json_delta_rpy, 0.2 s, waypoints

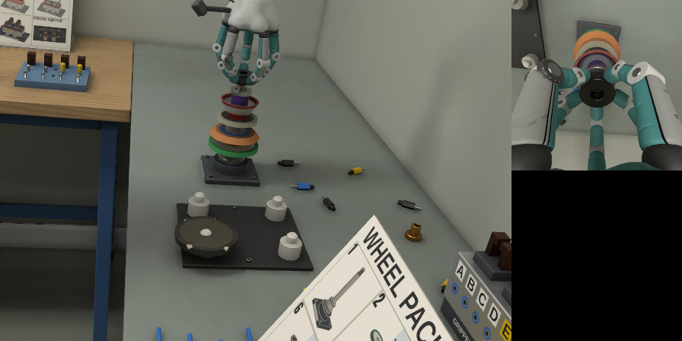R 677 63 1032, 0 0 -100, 94 34 0, 36, tips 0 -26 145, 25 -8 146, 16 21 146, -15 21 145, -24 -8 145. Base. Camera 45 -884 1384, 53 73 -43, 84 -53 14

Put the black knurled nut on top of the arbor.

{"arm": {"position": {"x": -0.6, "y": -0.2, "z": -8.1}, "rotation": {"roll": -0.1, "pitch": 0.5, "yaw": -0.5}, "grip": 0.14, "thumb": {"thumb_x": 0.0, "thumb_y": 24.6, "thumb_z": -14.7}, "index": {"index_x": -36.0, "index_y": 10.3, "index_z": -25.9}, "middle": {"middle_x": -21.4, "middle_y": -28.7, "middle_z": -24.9}, "ring": {"ring_x": 23.5, "ring_y": -26.3, "ring_z": -23.8}, "little": {"little_x": 32.0, "little_y": 10.0, "little_z": -21.0}}, "base": {"forward": 0.0, "left": 0.1, "turn_left": 0.0}}
